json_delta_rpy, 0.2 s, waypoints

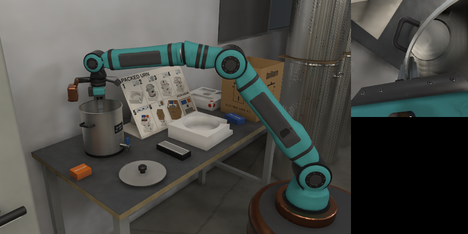R 874 440 143, 0 0 -100, -76 65 0, 3. Base. Camera -159 1285 646, 55 -74 -38, -80 -59 0

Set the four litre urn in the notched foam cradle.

{"arm": {"position": {"x": 0.5, "y": -0.9, "z": 20.6}, "rotation": {"roll": 0.1, "pitch": -0.3, "yaw": -0.2}, "grip": 0.00}, "base": {"forward": 0.0, "left": -0.2, "turn_left": 0.0}}
